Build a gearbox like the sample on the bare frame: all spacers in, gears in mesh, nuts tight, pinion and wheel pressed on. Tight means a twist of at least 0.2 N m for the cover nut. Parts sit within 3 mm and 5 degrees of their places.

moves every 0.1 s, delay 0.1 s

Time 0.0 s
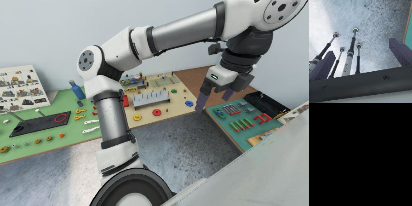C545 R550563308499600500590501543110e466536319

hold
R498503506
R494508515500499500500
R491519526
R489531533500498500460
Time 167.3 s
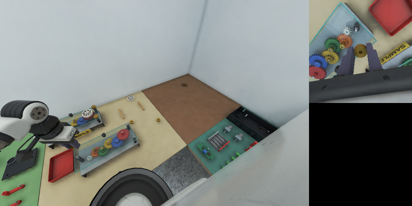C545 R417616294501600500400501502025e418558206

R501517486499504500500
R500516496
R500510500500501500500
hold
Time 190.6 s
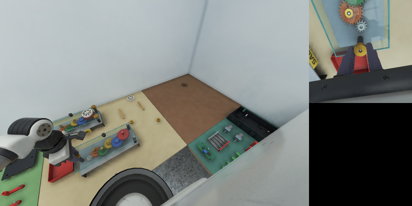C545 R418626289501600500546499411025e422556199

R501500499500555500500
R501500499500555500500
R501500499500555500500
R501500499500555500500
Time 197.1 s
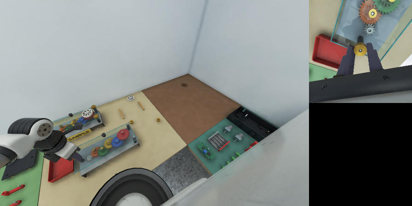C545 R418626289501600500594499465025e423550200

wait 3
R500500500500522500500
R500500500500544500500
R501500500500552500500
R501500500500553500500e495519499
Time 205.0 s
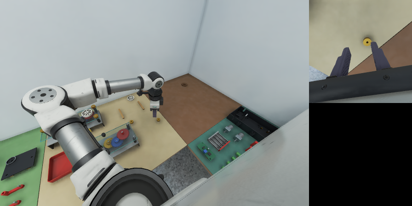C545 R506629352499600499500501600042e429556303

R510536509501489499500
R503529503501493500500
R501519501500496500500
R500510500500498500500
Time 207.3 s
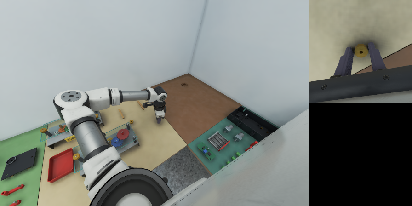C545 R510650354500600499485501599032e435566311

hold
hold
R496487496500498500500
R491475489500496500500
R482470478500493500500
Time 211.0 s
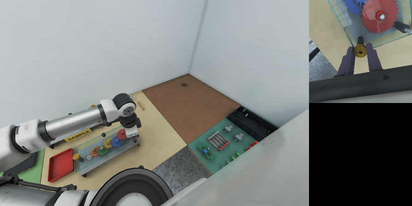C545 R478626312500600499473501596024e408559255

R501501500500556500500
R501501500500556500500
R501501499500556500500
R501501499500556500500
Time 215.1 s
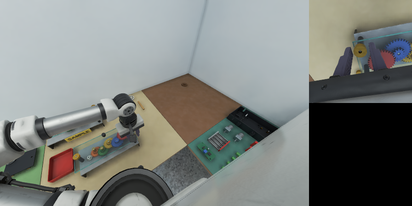C545 R478626312501600499416500446034e410551254

R500500500500445500500e501499500
R500500500500445500500e500501500
R500500500500445500500e501498500
R500500500500448500500
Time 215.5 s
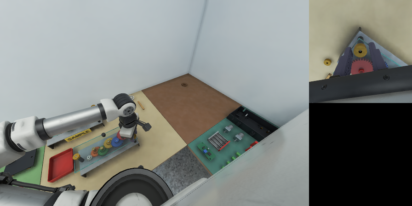C545 R478626312501600499493499400034e410552254

R500500500500467500500
hold
hold
R500500500500500500466
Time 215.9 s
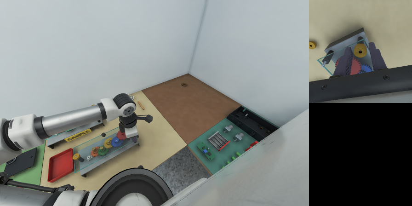C545 R478626312501600499532499405034e411549253

hold
hold
hold
hold
hold
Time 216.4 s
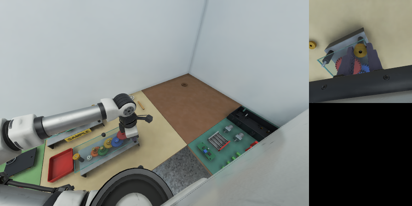C545 R478626312501600499532499405024e411549253

hold
hold
R500500500500523500500
R500500500500546500500e494519503
R500500500500554500500
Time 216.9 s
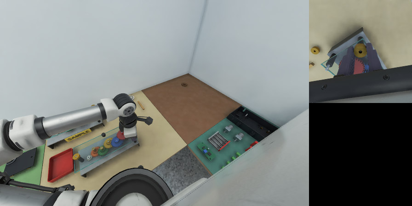C545 R478626312501600499509499400024e411550254

R500500500500555500500
R500500500500555500500
R500500500500555500500e496521504
R500500500500555500500
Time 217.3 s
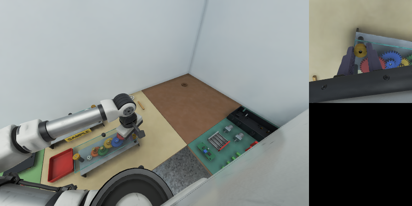C545 R478626312501600499434500425024e408558255

R500500500500555500500
R500500500500555500500
R500500499500555500500
R500500499500555500500
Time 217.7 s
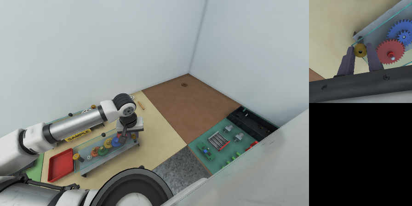C545 R478626312500600499400500497024e407566256

R500500499500556500500e498517502
R500500499500556500500
R500500499500555500500
R500500499500555500500
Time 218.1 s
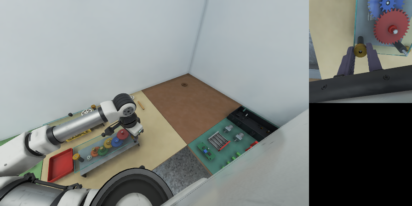C545 R478626312500600499431501572024e406572257

R500500499500555500500e499516502
R500500499500555500500
R500500499500555500500
R500499499500555500500e501496500
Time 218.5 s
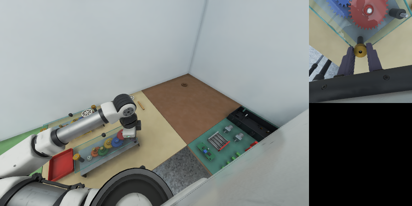C545 R478627312500600499495501600024e406579258

R500499500500555500500e500494499
R499499499500555500500
R499499499500555500500
R500499500500556500500e500494499
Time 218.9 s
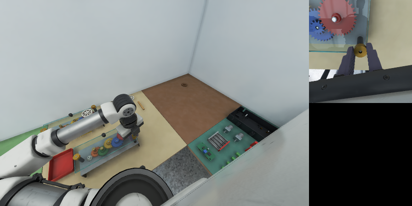C545 R478627312500600499576500564024e406579258

R500499500500556500500e499490497
R500499500500555500500
R500499500500555500500
R500499499500555500500
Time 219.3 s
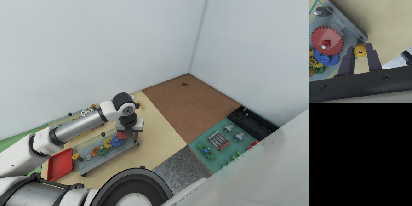C545 R478625312500600499599500487024e406578258

R500499499500551500515
R500499499500532500510
R500499499500512500500
hold
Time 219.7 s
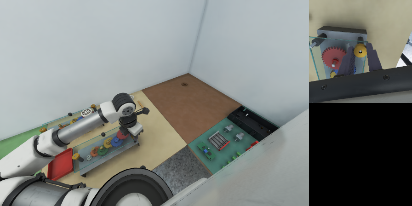C545 R478625312500600500575499434024e406582259

hold
R500500500
hold
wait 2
R500500500500477500500
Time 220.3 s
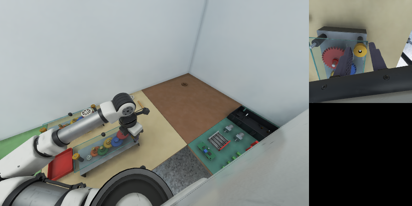C545 R478625312500600499575499434034e406582259

R500500500500455500500
R500500500500446500500
R500500500500445500500
R500500500500445500500
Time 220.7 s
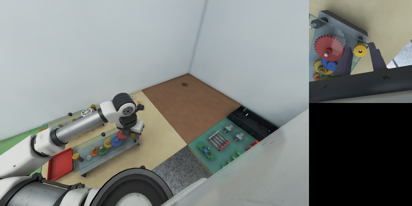C545 R478625312500600500598500481034e406578258

R500500500500445500500
R500500500500445500500
R500499501500445499500
R500499500500444499500
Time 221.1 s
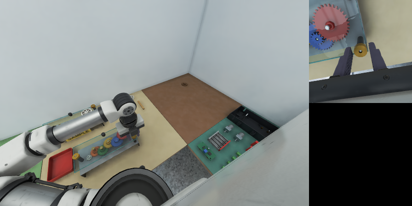C545 R478625312500600499581501559034e406572257

R500500500500444500500e501489499
R500500500500445500500
R500500500500445500500
R500500500500445500500
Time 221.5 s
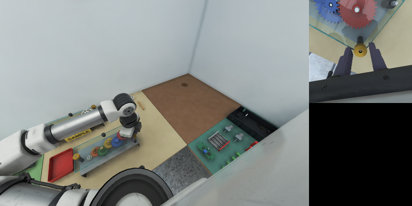C545 R478626312500600499511501599034e407567256

R500500500500445500500
R500500500500445500500
R500500500500445500500
R500500500500445500500
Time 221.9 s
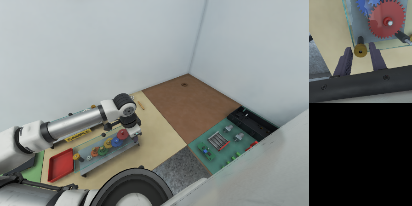C545 R478626312500600499435501576034e408560255

R500499500501445500500
R500499500501445500500
R500500500500445500500e502494499
R500500500500445500500e499503501
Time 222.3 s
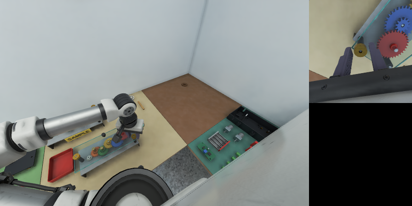C545 R478626312500600500400500504034e410552254

R500500500500445500500
R500500500500445500500e499501500
R500500500500445500500e499503500
R500500501500445500500e500498500
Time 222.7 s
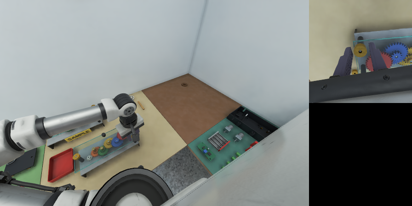C545 R478626312500600499429500429034e410552254

R500500500500445500500e499502500
R500500500500445500500
R500500500500449500500e503490499
R500500500500468500500
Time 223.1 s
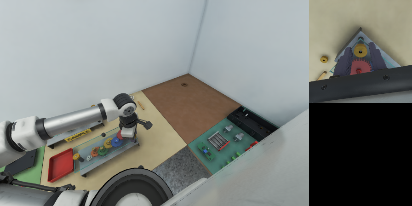C545 R478626312500600499503499400034e410551254

R500500500500488500500
hold
R500500500500500500466
hold
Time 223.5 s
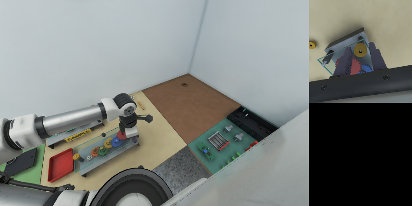C545 R478626312500600499532499405034e411549254

hold
hold
hold
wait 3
R500500500500523500500
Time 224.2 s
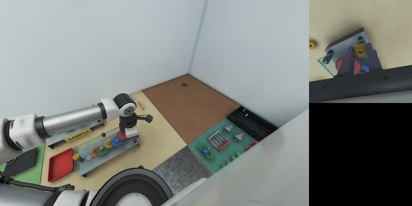C545 R478626312500600499532499405024e411549254

R500500500500546500500
R500500500500554500500
R500500500500555500500e494521502
R500500500500555500500
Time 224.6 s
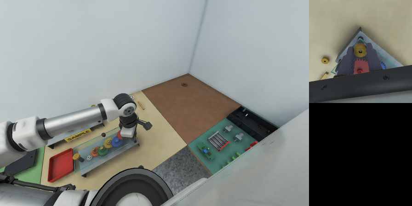C545 R478626312500600499479499402024e409554254

R500500500500555500500
R500500500500555500500
R500500500500555500500
R500500500500555500500e497518503
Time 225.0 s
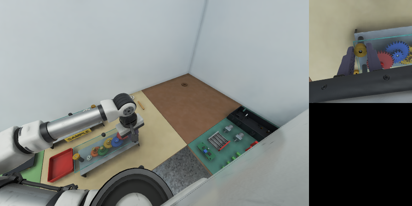C545 R478626312500600499420500440024e408562255

R500500500500555500500
R500500500500555500500
R500500500500556500500
R500500500500556500500e499518504
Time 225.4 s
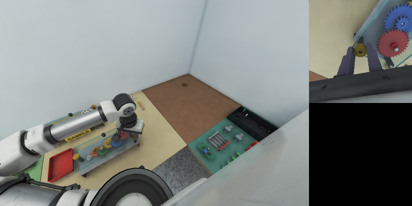C545 R478626312500600499402501518024e406569256

R500500500500555500500
R500500499500555500500
R500500499500555500500
R500500499500555500500
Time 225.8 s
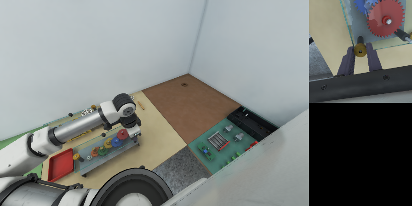C545 R478626312500600499455501590024e406576258

R500500499500555500500
R500500500500555500500e500498500
R500500500500555500500e500494499
R500500499500555500500
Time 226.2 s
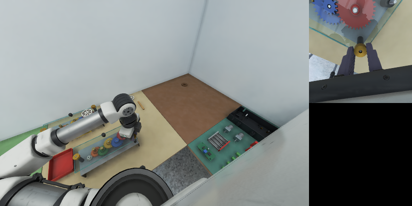C545 R478626312500600499525501597024e406579258

R500500499500556500500
R500500499500556500500e501495500
R500500499500555500500e500492498
R500500499500555500500
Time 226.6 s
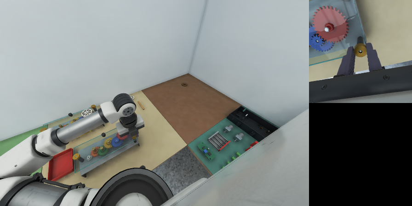C545 R478626312500600499593500538024e406578258

R500500499500555500500
R500500499500555500500
R500500499500552500515
R500500499500533500510
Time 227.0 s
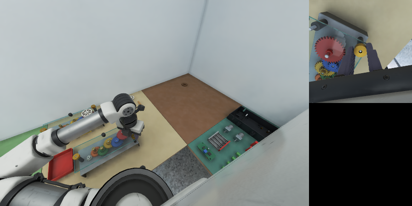C545 R478626312500600499591499458024e406581259

hold
hold
hold
R500500501500500500500
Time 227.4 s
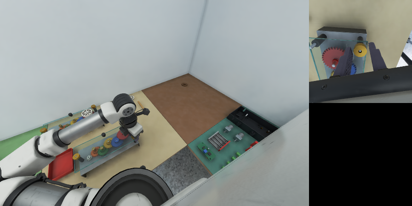C545 R478626312500600499575499434034e406583259

hold
hold
hold
R500500500500477500500
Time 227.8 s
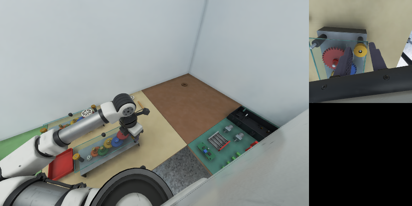C545 R478626312500600499575499434034e406583259

R500500500500454500500
R500499499500445500500
R500499500500445500500
R500500500500445500500
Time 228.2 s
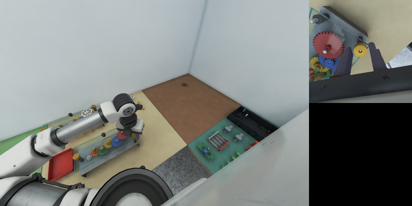C545 R478626312500600499600500491034e406579258

R500500500500445500500
R500500500500445500500
R500500500500445500500
R500500500500445500500
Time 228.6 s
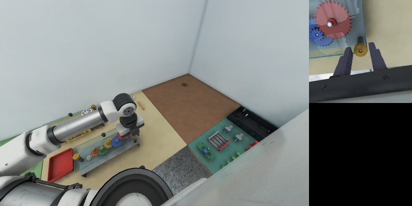C545 R478626312500600499581501559034e406573258

R500500500500445500500
R500500500500445500500
R500500500501445500500
R500500500501445500500
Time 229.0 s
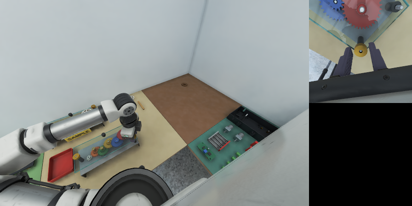C545 R478626312500600499501501600034e407566257

R500500500500445499500e503487497
R500500501500445499500
R500500500500445500500
R500499500500445500500
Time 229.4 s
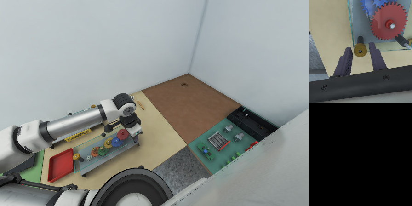C545 R478626312501600499428501569034e408560255

R500499500500445500500
R500500500500445500500
R500500500500445500500e501496499
R500500500500445500500e498505500
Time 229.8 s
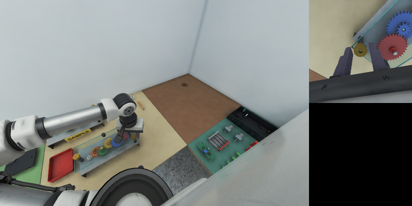C545 R478626312500600499400500494034e410551254

R500500500500445500500
R500500500500445500500e500502500
R500500500500445500500e499504500
R500500500500445500500e501498500
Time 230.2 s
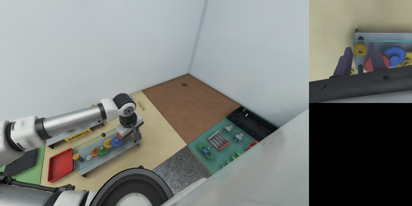C545 R478626312501600499436500423034e410552254

R500500500500444501500e499500501
R500500500500445500500
R500500500500449500500e503490499
R500500500500467500500
